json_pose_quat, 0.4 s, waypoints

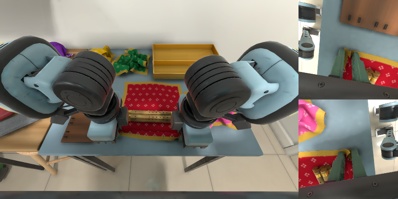R 370 -95 13, 0 1 -100, -100 0 0, 15. L 379 95 13, 0 0 -100, 100 0 0, 16. Base. Head 0 54. Camera 244 0 363, 58 0 -81, 0 -100 0
{"right": {"position": [0.370, -0.095, 0.013], "rotation": [0.003, -0.707, 0.708, 0.001], "gripper": 0.015}, "left": {"position": [0.379, 0.095, 0.013], "rotation": [0.001, 0.707, 0.708, -0.002], "gripper": 0.016}, "base": [0.000, 0.000, 0.000], "head": [0.002, 0.950]}

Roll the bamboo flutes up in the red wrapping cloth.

{"right": {"position": [0.375, -0.095, 0.011], "rotation": [0.002, -0.707, 0.707, 0.003], "gripper": 0.007}, "left": {"position": [0.385, 0.096, 0.011], "gripper": 0.008}}
